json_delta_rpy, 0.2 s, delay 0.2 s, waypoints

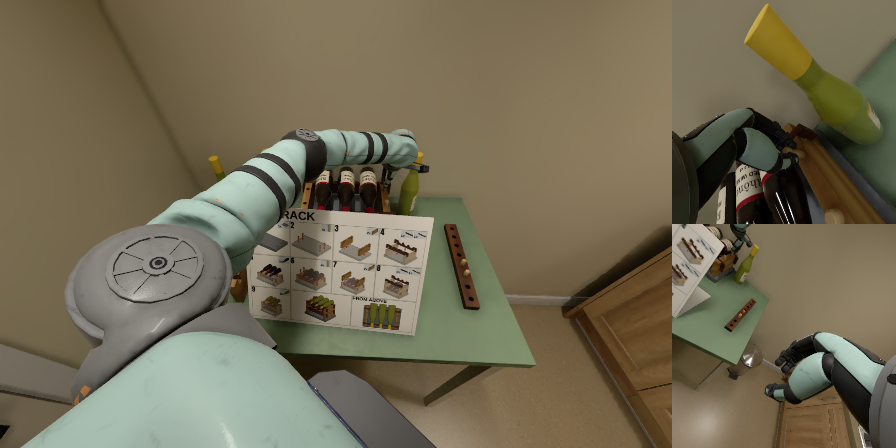R 344 -257 352, 0 0 -100, 92 38 0, 26, tips 12 20 105, 20 59 105, 6 59 105. L 652 369 140, -7 7 -99, -78 -63 1, 3, tips 12 -30 104, 20 -46 105, 5 -47 105. Base. Head 42 46. Camera 66 53 640, 50 46 -73, 67 -75 -2

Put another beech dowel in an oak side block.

{"right": {"position": {"x": -0.2, "y": 0.4, "z": 0.1}, "rotation": {"roll": 0.2, "pitch": 0.1, "yaw": -0.7}, "grip": 0.33, "thumb": {"thumb_x": 0.0, "thumb_y": -0.5, "thumb_z": 0.0}, "middle": {"middle_x": -0.1, "middle_y": 0.5, "middle_z": 0.0}}, "left": {"position": {"x": 0.1, "y": -0.2, "z": -3.4}, "rotation": {"roll": -0.3, "pitch": 0.0, "yaw": 0.0}, "grip": 0.00, "thumb": {"thumb_x": 0.0, "thumb_y": -13.1, "thumb_z": -4.5}, "index": {"index_x": -1.4, "index_y": 4.8, "index_z": -2.0}, "middle": {"middle_x": -0.1, "middle_y": 9.1, "middle_z": -4.1}}, "base": {"forward": -0.1, "left": 0.0, "turn_left": -0.1}, "head": {"pan": -0.1, "tilt": 0.0}}
